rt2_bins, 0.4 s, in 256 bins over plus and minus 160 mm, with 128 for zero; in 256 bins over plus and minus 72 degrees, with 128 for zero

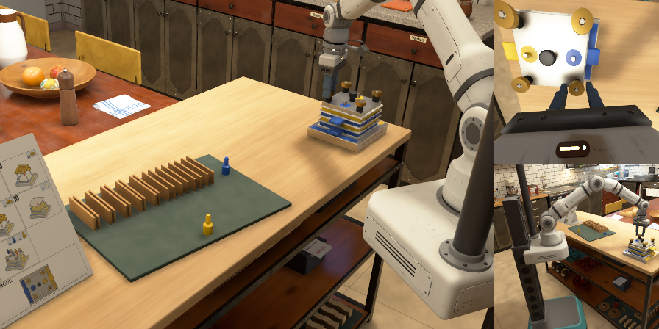R 725 -32 140, -1 0 -100, -64 77 0, 36. Base. Camera -692 854 775, 80 -36 -48, -38 -92 5

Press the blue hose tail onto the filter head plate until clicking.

0 121 149 160 125 128 140 195 128 128 128
